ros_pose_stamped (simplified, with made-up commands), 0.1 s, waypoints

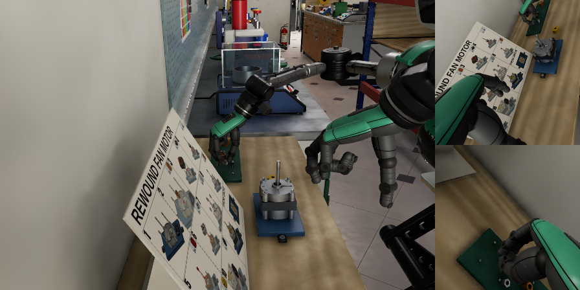R 584 -217 906, 0 -1 -100, 97 24 0, 3, tips 15 37 124, 24 56 125, 6 55 125, -10 43 56, -22 42 51. L 401 283 1095, 1 -1 -100, -71 71 -1, 86, tips 15 4 124, 24 -97 125, 6 -97 125, -10 -40 66, -22 -39 59. Base. Camera 573 762 1363, 3 -92 -39, -100 -2 -3
right_pose: {position: {x: 0.5837, y: -0.2166, z: 0.9057}, orientation: {x: 0.617, y: 0.787, z: -0.003, w: 0.002}}
right_gripper: {position: 0.0032}
right_thumb: {thumb_x: 0.0146, thumb_y: 0.0373, thumb_z: 0.1243}
right_index: {index_x: 0.0239, index_y: 0.0555, index_z: 0.1255}
right_middle: {middle_x: 0.0062, middle_y: 0.0554, middle_z: 0.1254}
right_ring: {ring_x: -0.0102, ring_y: 0.0429, ring_z: 0.0561}
right_little: {little_x: -0.0217, little_y: 0.0415, little_z: 0.0513}
left_pose: {position: {x: 0.4011, y: 0.2828, z: 1.0953}, orientation: {x: -0.381, y: 0.924, z: -0.004, w: 0.003}}
left_gripper: {position: 0.0863}
left_thumb: {thumb_x: 0.0149, thumb_y: 0.0041, thumb_z: 0.1244}
left_index: {index_x: 0.0240, index_y: -0.0970, index_z: 0.1255}
left_middle: {middle_x: 0.0064, middle_y: -0.0975, middle_z: 0.1253}
left_ring: {ring_x: -0.0099, ring_y: -0.0402, ring_z: 0.0662}
left_little: {little_x: -0.0215, little_y: -0.0389, little_z: 0.0594}
base: {forward: 0.0000, left: 0.0000, turn_left: 0.000}

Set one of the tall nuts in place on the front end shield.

right_pose: {position: {x: 0.5834, y: -0.2167, z: 0.9049}, orientation: {x: 0.617, y: 0.787, z: -0.003, w: 0.002}}
right_gripper: {position: 0.0000}
right_thumb: {thumb_x: 0.0156, thumb_y: 0.0465, thumb_z: 0.1216}
right_index: {index_x: 0.0223, index_y: 0.0496, index_z: 0.1234}
right_middle: {middle_x: 0.0058, middle_y: 0.0513, middle_z: 0.1235}
right_ring: {ring_x: -0.0102, ring_y: 0.0435, ring_z: 0.0557}
right_little: {little_x: -0.0210, little_y: 0.0407, little_z: 0.0520}
left_pose: {position: {x: 0.4013, y: 0.2831, z: 1.0960}, orientation: {x: -0.382, y: 0.924, z: -0.003, w: 0.003}}
left_gripper: {position: 0.0859}
left_thumb: {thumb_x: 0.0151, thumb_y: 0.0045, thumb_z: 0.1244}
left_index: {index_x: 0.0239, index_y: -0.0972, index_z: 0.1254}
left_middle: {middle_x: 0.0064, middle_y: -0.0976, middle_z: 0.1253}
left_ring: {ring_x: -0.0100, ring_y: -0.0403, ring_z: 0.0658}
left_little: {little_x: -0.0210, little_y: -0.0390, little_z: 0.0593}
base: {forward: 0.0000, left: 0.0004, turn_left: 0.000}
